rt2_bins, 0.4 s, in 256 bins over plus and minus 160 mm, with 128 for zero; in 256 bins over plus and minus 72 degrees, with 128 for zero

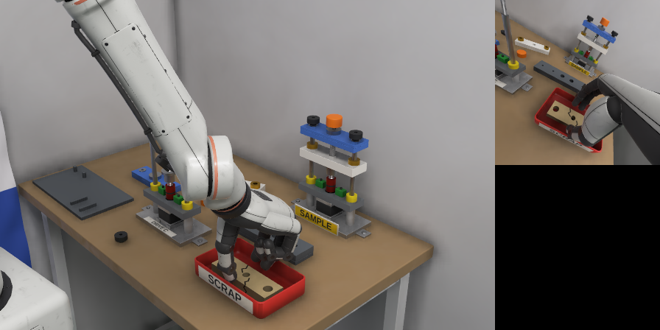R 495 -156 44, 1 17 -99, 100 -10 -1, 50, tips 21 31 176, 34 102 178, 9 102 177, -14 56 92, -30 55 83. Base. Camera -166 -754 651, 67 61 -42, 66 -75 -1

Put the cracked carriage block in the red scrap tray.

0 129 128 141 126 128 128 142 129 124 128 128 131 128 128 131 128 128 128 128 128 128 128 128 128 128
